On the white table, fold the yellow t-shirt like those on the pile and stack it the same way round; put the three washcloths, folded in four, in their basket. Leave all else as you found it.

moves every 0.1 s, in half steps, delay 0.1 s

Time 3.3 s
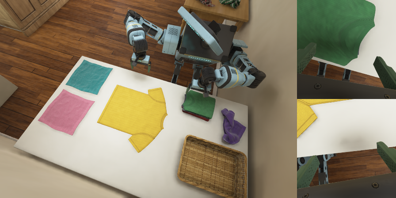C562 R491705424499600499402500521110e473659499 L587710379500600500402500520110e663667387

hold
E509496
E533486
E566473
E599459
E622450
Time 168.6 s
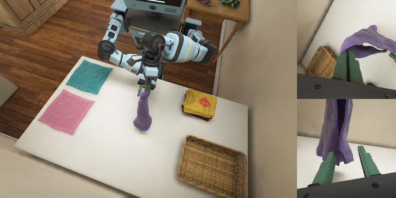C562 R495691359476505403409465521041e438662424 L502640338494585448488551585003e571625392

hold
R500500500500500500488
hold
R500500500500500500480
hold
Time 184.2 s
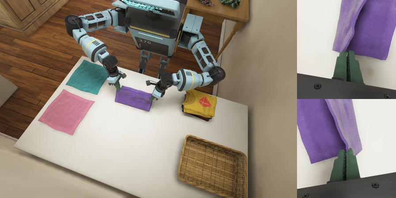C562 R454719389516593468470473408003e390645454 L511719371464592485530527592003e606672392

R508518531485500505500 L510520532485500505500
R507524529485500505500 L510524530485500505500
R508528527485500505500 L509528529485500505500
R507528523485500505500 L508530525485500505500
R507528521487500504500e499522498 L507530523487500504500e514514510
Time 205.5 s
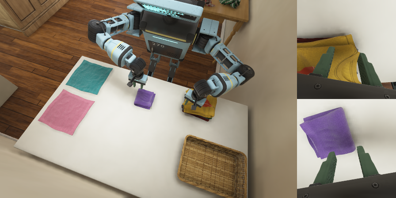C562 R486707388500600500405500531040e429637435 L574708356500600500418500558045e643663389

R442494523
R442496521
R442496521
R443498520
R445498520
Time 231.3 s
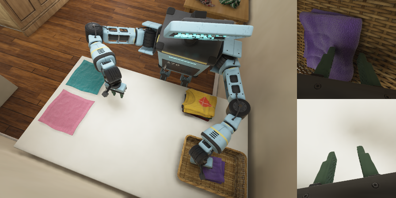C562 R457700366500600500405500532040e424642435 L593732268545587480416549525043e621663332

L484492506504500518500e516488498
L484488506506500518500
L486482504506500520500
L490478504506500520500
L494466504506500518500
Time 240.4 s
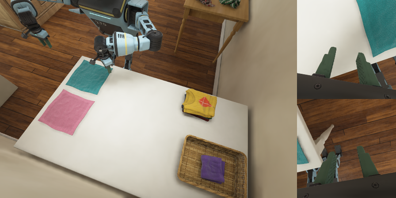C562 R315700467500600500406500534040e284642537 L437698414500600500442500581040e511647434

E489503
E465510
E439517
E425521
E433519
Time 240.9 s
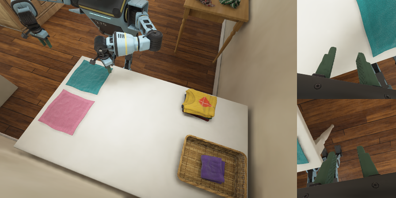C562 R315700467500600500406500534040e284642537 L437698414500600500442500581040e511647434

hold
hold
hold
hold
hold
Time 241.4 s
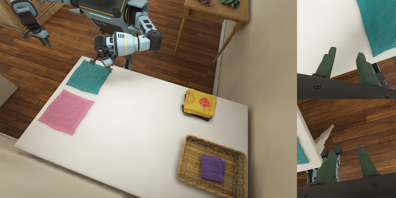C562 R315700467500600500406500534040e284642537 L437698414500600500442500581040e511647434

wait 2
R505504491500492500500 L496504495500504500500
R512508482500486500500 L491510493500508500500
R515512474502482499500 L487512490500512500500
R515512472501480497500 L487512488502512499500
R515512474499480498500 L487512488502512499500
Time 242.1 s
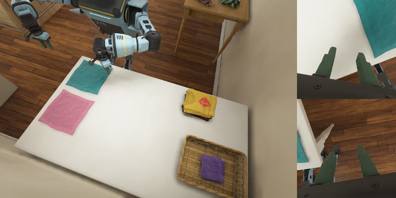C562 R318702463500600501403500524040e285642533 L435700413500600500447500585040e509648433

R517512473499478498500 L485514491501512502500
R518512471500476500500 L485514489501514502500
R519512468500476500500 L484516487500514500500
R519514468501476497500 L483516485500514500500
R519516468501476497500 L484516487500516500500
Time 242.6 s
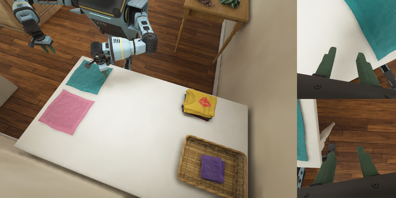C562 R323706455501600501400501502040e288642524 L430704410500600501458499591040e505650432

R521516466499474498500e517500463 L484516487502516499500
R521516466500472500500e518498465 L483516485502516499500
R522516463502472499500 L481518484501516502500
R522516463501472497500 L481518484501516502500
R523514462499472498500 L481516484500518500500
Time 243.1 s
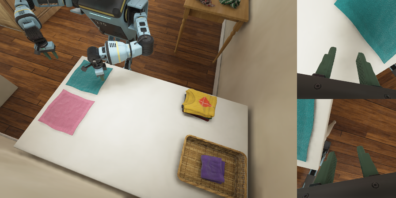C562 R328710445502600502403502477040e293643513 L426709406500600503472497596040e499653430

R522516465499472498500 L481518486500518500500
R522518465501470497500 L481520486503518501500
R523516462501470497500 L482518483503516501500
R523516462500470500500 L481518484500516500500
R522516463500472500500e531504464 L481518486500516500500
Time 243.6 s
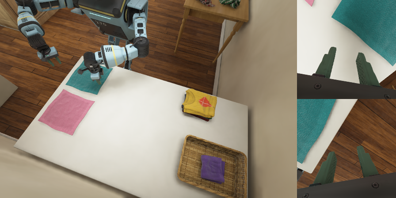C562 R334714435503600503413504451040e299647502 L421713401500600504489496599040e492656429

R522516463499472498500 L481518486500518500500
R522516463499472498500 L482516483500518500500
R522518465501472497500 L483518485500516500500
R522516465501474497500 L483518485501516502500
R521514468499474498500 L483518485503516501500
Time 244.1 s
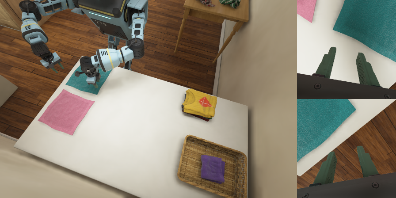C562 R340719425503600505430505429040e308650493 L416718397501600505505495600040e485658428

R521514468499474498500 L481516486502516499500
R519514468500474500500 L482514488500514500500
R518516469500476500500 L485514489500514500500
R518512469499478498500 L487514488501514502500
R518512471499478498500 L487514488501512502500
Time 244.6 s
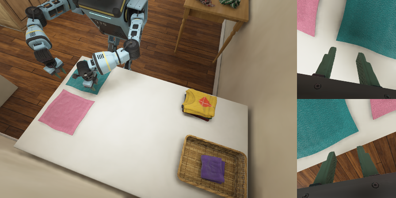C562 R345723416502600506448506415040e317654485 L411723394502600506519494598040e478661429

R517512473500480500500 L487512488500512500500
R515512474500480500500 L487512490500512500500
R514512475499482498500 L487512490500510500500
R511510480499484498500 L490510491500510500500
R508506488500490500500 L493506494
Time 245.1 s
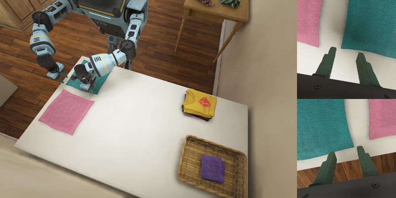C562 R349726409502600506465507406040e327659479 L408726391502600506530493595040e471663429

hold
hold
hold
R498506501 L502506499e502496499
R496512502 L503512501
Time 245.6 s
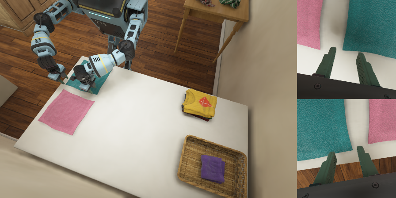C562 R350727408502600506468507405040e329659478 L407727390502600506531493595040e470664429

R497518503e499502498 L503518503
R499518503 L502520504
R499520503 L502520504
R497524503 L502520504
R497524503 L501524502
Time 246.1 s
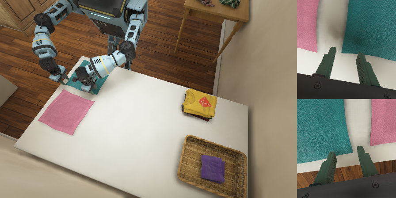C562 R349733409502600506468507405040e329662478 L408732391502600506531493595040e471666429

R498524501 L503524501
R498524501 L501522502
R500522500 L500522500
R500520500 L500522500
R500520500 L500520500
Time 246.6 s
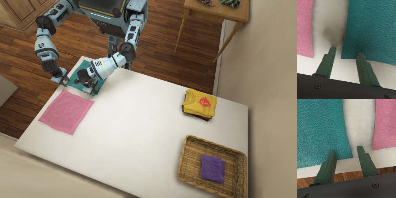C562 R349738409502600506468507405040e329665478 L408738391502600506532493595040e470669430

R500520500 L500516500
R500516500 L500514500
R500508500
L500504500
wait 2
R501508502502500499493 L501504502502500499494
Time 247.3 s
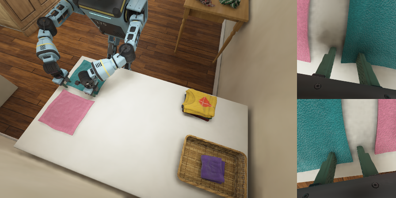C562 R349741410502600506468506405040e330667478 L408741392502600506532493595039e470671430

R502506504504500498489 L502504504502500499489
R503506507 L502504504502500499500
R503506507504500498494 L502504504502500499495
R503506507 L502504506502500499500
R500506506504500498494 L502504506504500498495
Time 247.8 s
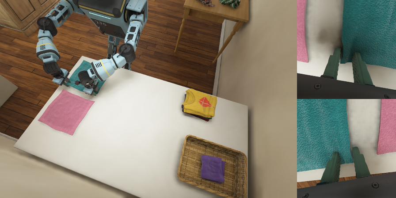C562 R349741410503600508468508406024e330667478 L408741393503600508532492594024e470671430

R501506508506500498500 L502504506
R501506508506500498494 L503504507506500498494
R503506507506500498500 L503504507507500497500
R503506507507500497494 L502504506508500499495
R503506507510500498500 L502502506508500499500
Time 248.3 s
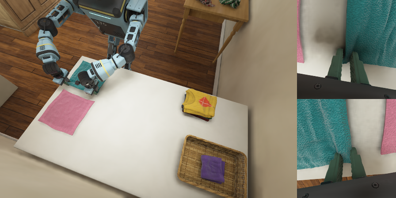C562 R350741412505599513468514406012e331668478 L409741394504599513531486594012e469672430

R502506506510500498500 L503504507509500496497
R502506506507500497500 L502504506507500497500
L501504502
hold
R502508506502498499494 L501504502500500500495
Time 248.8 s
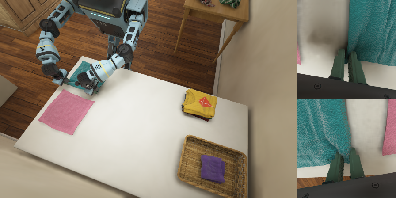C562 R350741412506598517468518407012e334669477 L409741395506598518531481593009e467672431

R502508506502498499494 L501504502500500500495
R502508504502500499495
hold
R498508501
R498508501503500501500
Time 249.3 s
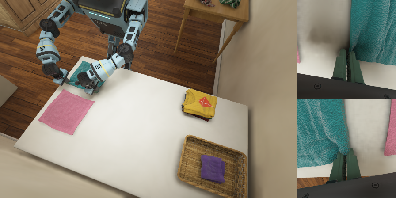C562 R350741413506598517469518407004e333669477 L410740395506598518531481593004e467672431

hold
R498508501500500500490
R498508501500500500500
hold
hold
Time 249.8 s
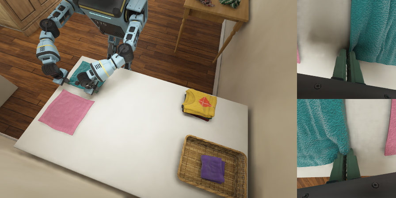C562 R350741413506598518469519407004e334669477 L410740395506598518531481593004e467672431

hold
R498504501499500503500 L499504498
R499498503 L500498500496500500500
R500490504496500502500 L501492502494500500490e517486495
R500484504494500502500e477478507 L503488503494500502500e519482494
R500482504494500502500 L503482503494500502500
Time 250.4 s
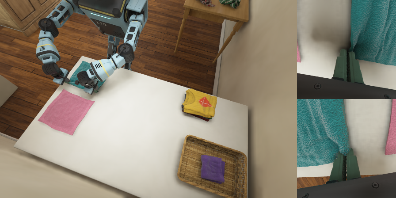C562 R351740413505599516469517407004e331668477 L409739396505599516531483594003e469671430

R500482504496500502500 L503480503
R500482504496500502500 L502482504496500502500
R500484504494500502500 L502484504494500502500
R500486504 L503486503
R500488504496500502500 L502488504496500500500
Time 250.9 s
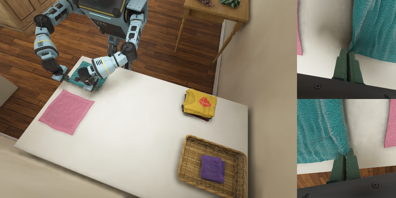C562 R351735414504599511468512406004e326663480 L410735397503599511531488594003e473667429

R499492503 L501492502
hold
hold
hold
R500490504498500501500 L502490506498500501500
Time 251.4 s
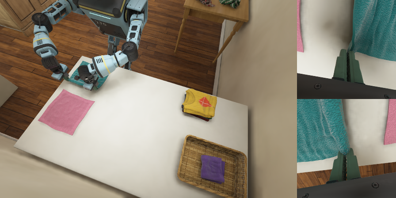C562 R351733415503599509468510406004e324661480 L410733397503600509531490594003e475666429

R502478510 L505480513
R504472516496500502500 L507472517496500502500
R505472517496500502500 L508472519496500500500
R506472519496500502500e481470512 L508472519496500500500
R505472522497500503500e479470517 L506474521496500502500
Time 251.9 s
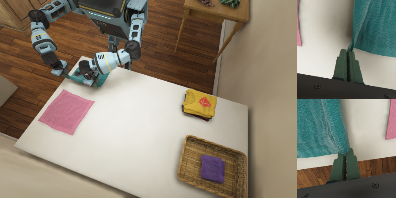C562 R352727418503600506469507405004e320658483 L411727401502600506531493595003e479663428

R505474524495500504500 L509474522494500502500
R508476525494500502500 L511474526494500502500
R509478527494500502500 L510478529494500500500
R508480529493500503500 L510480530494500500500
R507480532493500503500 L512480534492500501500e527478502
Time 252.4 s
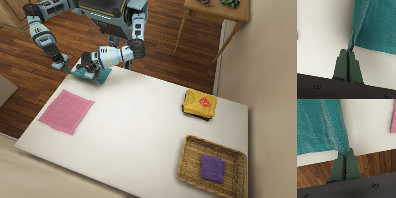C562 R355720425500600501469501405004e314651487 L413720408500600501531499595003e486659428

R508482536491502504500 L513482536491500504500
R510484539491502504500 L516484539491500504500
R512484540491500504500e480478521 L517486541490500502500
R511488543491500504500e479480524 L517488541490500502500
R509494544489500505500e482484520 L517492541490500502500
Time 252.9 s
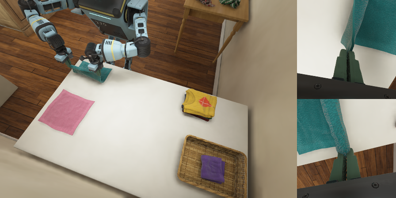C562 R358715436498600492468491406004e307646494 L417715420497600491531509595003e496655429

R510498541489500505500e484486519 L515498541488500503500
R510506541489500505500 L517508543488500503500
R510510541487500505500 L517512543488500503500
R510516541488500507500 L517516541488500503500
R510520539488502507500 L516520539486500503500
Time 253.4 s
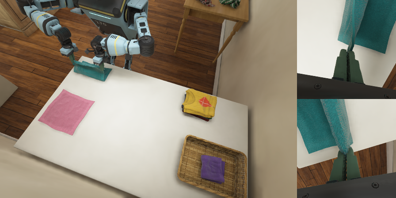C562 R362716446495598481469480407004e304644498 L421716430493598482531520593003e500654430

R509520537487502505500 L515522537486500503500
R508522536489500505500 L514522535487500501500
R507524534489500505500 L515524533489498500500
R506526530489502505500e500504496 L514526529490498502500
R504528526489502505500e504510494 L513530527490500502500e493512499
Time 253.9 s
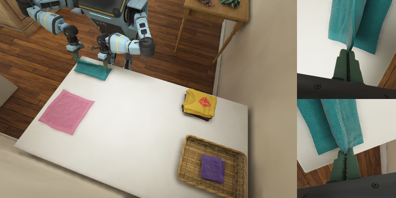C562 R365722456491595469470468410004e303646499 L424722441489595470530532590003e501659430

R504530524492500506500 L512532525490500502500
R504532524492500506500 L510532524490500502500
R503532523491502504500 L511534521489500500500
R502530516491502504500 L509530518491498499500
R502530514493500505500 L509530516492498501500
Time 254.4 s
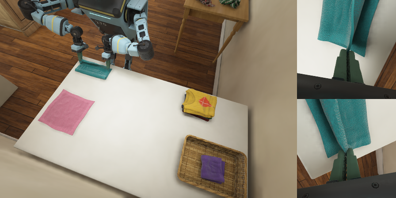C562 R367729462488592462470460413004e303650497 L426729447486592462529540587003e499663430

R501530513493500505500 L510530513492500501500
R500528511493502503500 L507530512494500500500
R499526509495502504500 L506526510494498500500
R499518507497500503500 L504516505
L504508500
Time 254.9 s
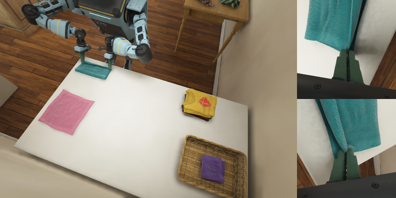C562 R368736465486589457472455416004e305657494 L427736450484589457528546584003e497669430

L504504498499500498500
R496502500501502502500
hold
R497504503 L506504498503500497500
R497506508503500501512 L510504498507500495513
R498504512506500500500 L511502500508498494500
